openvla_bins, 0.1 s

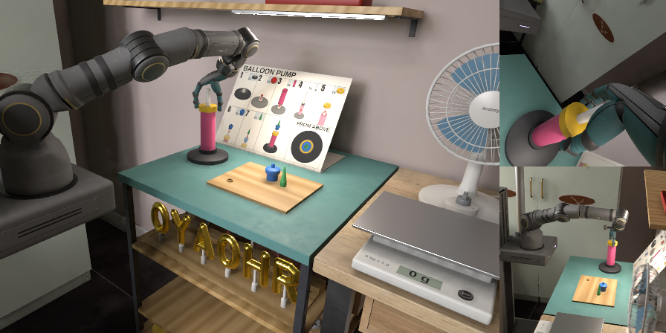R -125 -182 1093, -5 92 38, -92 -19 34, 63, tips 13 1 104, 18 77 106, 3 77 105. Base. Camera 1300, 5 -92 -38

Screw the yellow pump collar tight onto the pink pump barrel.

128 128 128 128 128 128 199 128 128 128 128 128 128 128 128 128 128 128 128
